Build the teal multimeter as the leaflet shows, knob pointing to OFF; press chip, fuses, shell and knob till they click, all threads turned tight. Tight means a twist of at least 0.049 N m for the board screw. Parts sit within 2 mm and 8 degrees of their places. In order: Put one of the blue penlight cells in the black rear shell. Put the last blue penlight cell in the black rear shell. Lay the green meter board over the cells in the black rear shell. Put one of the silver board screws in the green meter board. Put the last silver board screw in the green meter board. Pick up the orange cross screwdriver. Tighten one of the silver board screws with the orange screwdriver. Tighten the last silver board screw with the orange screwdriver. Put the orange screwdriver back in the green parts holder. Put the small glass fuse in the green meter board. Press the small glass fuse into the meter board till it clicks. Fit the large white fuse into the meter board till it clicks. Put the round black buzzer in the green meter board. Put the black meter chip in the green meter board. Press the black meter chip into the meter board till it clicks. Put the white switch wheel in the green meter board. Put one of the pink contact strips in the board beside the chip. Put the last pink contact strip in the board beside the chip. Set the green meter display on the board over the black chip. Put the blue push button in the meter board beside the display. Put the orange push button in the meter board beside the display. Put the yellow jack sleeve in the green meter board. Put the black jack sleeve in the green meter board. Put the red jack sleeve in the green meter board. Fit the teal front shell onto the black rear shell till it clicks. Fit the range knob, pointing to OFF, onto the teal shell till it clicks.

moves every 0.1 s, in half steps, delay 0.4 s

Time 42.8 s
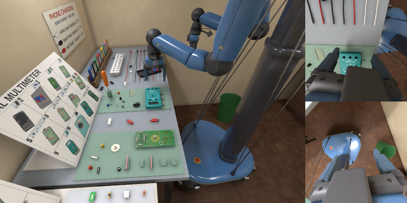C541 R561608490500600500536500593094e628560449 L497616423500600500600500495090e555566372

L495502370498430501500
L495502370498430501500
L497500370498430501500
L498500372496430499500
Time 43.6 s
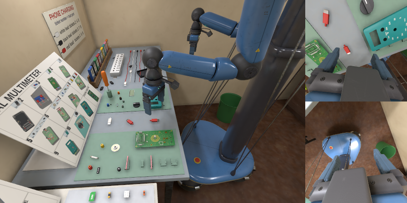C541 R561608490500600500536500593094e628560449 L495616366500600502552499586090e575565364

L497520442497468499500
L499524466498482501500
L499516485498492501500
hold
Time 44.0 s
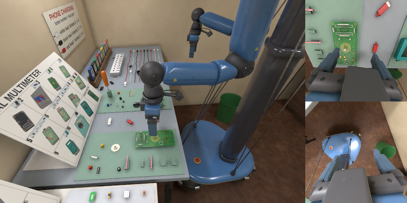C541 R561608490500600500536500593094e628560449 L495617342500600501508499600090e571566367

L499500498
hold
hold
L500506500
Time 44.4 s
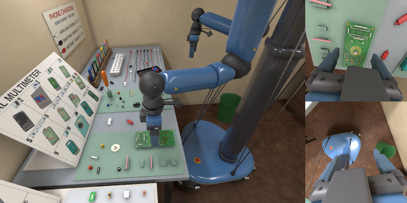C541 R561608490500600500536500593094e628560449 L494621335500600501496499600090e568566367

L500512500
L500522500
L500530500
L500526500
L500516500
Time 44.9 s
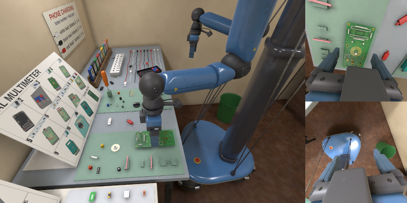C541 R561608490500600500536500593094e628560449 L494622335500600500496500600090e568566367

L500508500
hold
hold
L502498499500500500479
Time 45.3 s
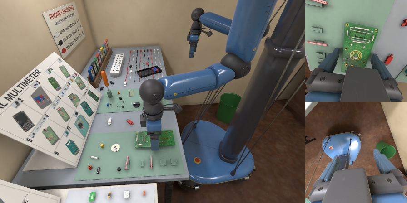C541 R561608490500600500536500593094e628560449 L494628335500600500496500600090e568566367

hold
L500500500
hold
hold
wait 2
